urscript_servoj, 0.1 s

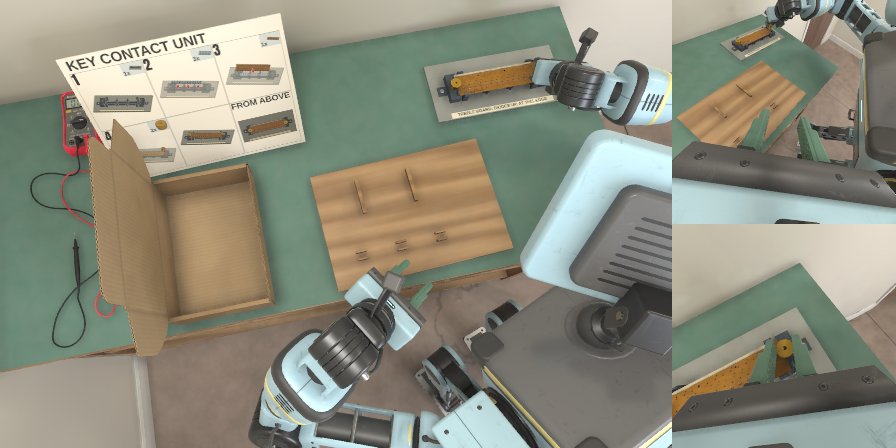R joints 125 62 -88 110 -134 89 87, 608 -411 61, 55 -44 -71, -62 -78 0, 23. L joints 99 49 -10 128 -61 94 2, 367 185 267, 14 -78 -61, -98 -18 0, 40. Torso joints 284. Base. Camera 353 355 1049, 20 -14 -97, -55 -83 1
servoj([2.1793, 1.0748, -1.5445, 1.9277, -2.3420, 1.5613, 1.5194]) # right
rq_move(202) # right
servoj([1.7332, 0.8630, -0.1659, 2.2402, -1.0671, 1.6395, 0.0419]) # left
rq_move(163) # left
set_torso([0.284])
set_base([0.000, 0.000, 0.0000])

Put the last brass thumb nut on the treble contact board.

servoj([2.1686, 1.0749, -1.5472, 1.9271, -2.3510, 1.5538, 1.5258]) # right
rq_move(215) # right
